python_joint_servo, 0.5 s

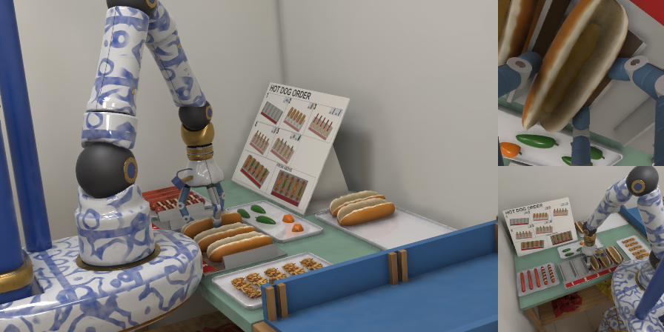R joints -42 22 -3 128 1 30 -52, 332 222 41, 1 -1 -100, -2 100 -1, 58, tips 0 -46 146, 29 16 146, -28 16 146. Torso joints 547. Base. Camera -297 -1445 609, 40 89 -24, 90 -43 -9
arm.servo_j([-0.737, 0.387, -0.050, 2.242, 0.013, 0.516, -0.909])
arm.gripper.move(0.058)
arm.move_thumb(0.000, -0.046, 0.146)
arm.move_index(0.029, 0.016, 0.146)
arm.move_middle(-0.028, 0.016, 0.146)
torso.move(0.547)
base.move(0.000, 0.000, 0.000)

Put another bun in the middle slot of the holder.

arm.servo_j([-0.739, 0.384, -0.048, 2.236, 0.012, 0.524, -0.906])
arm.gripper.move(0.092)
arm.move_thumb(0.000, -0.055, 0.147)
arm.move_index(0.047, 0.028, 0.146)
arm.move_middle(-0.048, 0.028, 0.146)
